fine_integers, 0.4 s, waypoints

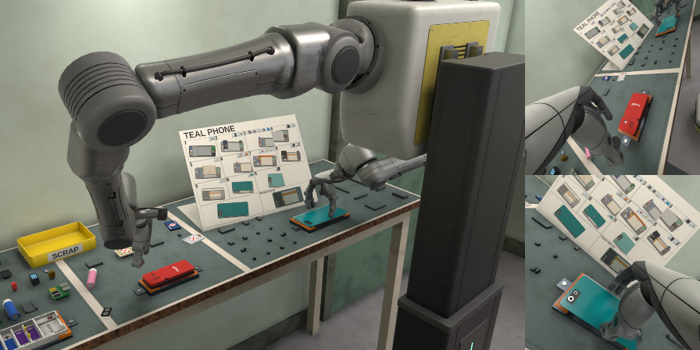R 399 -154 40, 2 0 -100, 100 -4 2, 63, tips 12 11 134, 26 91 135, 7 91 135, -11 44 71. L 395 444 96, -1 0 -100, -77 64 0, 20, tips 15 -25 122, 17 -76 124, 7 -47 80, -11 -43 71. Base. Camera -518 901 697, 69 -62 -37, -66 -75 2
39887,-15359,3990,22521,21733,237,6333,1214,1123,13393,2561,9056,13515,701,9095,13497,-1053,4355,7123,39505,44431,9639,13330,-28391,-45,2038,1550,-2489,12183,1748,-7614,12353,663,-4680,8027,-1103,-4345,7139,0,0,0

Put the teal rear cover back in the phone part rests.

39987,-15291,3229,22538,21749,239,6289,1207,1097,13391,2557,9078,13515,697,9116,13500,-1052,4380,7139,39593,44435,9592,13410,-28357,-80,2042,1567,-2495,12184,1718,-7699,12324,627,-4698,8038,-1103,-4347,7197,29,33,-9
